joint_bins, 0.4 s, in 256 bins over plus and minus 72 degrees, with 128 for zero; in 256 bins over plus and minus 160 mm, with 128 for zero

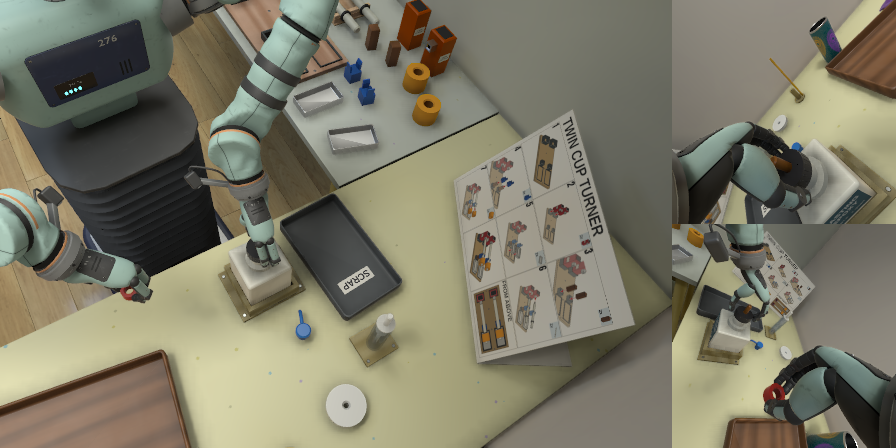R joints 108 76 -90 120 -105 52 -166, 484 -130 246, 0 0 -100, 72 69 0, 18, tips 13 23 104, 18 54 105, 3 52 105. L joints 130 47 -125 120 73 -54 123, 494 84 166, -1 0 -100, -99 11 1, 50, tips 13 -8 105, 18 -71 106, 3 -70 105. Torso joints 218. Base. Camera 842 -105 973, -33 36 -87, 59 80 10

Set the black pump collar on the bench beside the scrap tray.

128 128 128 128 128 128 128 7 128 128 128 128 128 128 128 128 128 128 138 120 123 118 176 58 159 128 128 128 128 128 128 128 128 128 128 128 128 128
